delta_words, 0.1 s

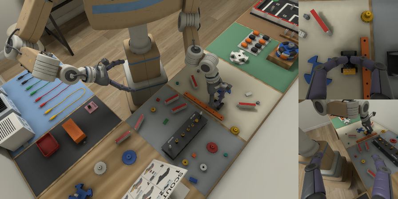R -144 626 504, 75 55 36, 34 16 -93, 126, tips 0 -74 146, 0 74 147. L 281 836 474, 34 89 -31, -68 0 -73, 3, tips 0 12 130, 0 -8 130. Base. Camera 865, -7 85 52, 100 8 0

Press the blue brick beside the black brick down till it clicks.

R right 0 L left 1 down 7 close 3t500496500i500503500 B500500500
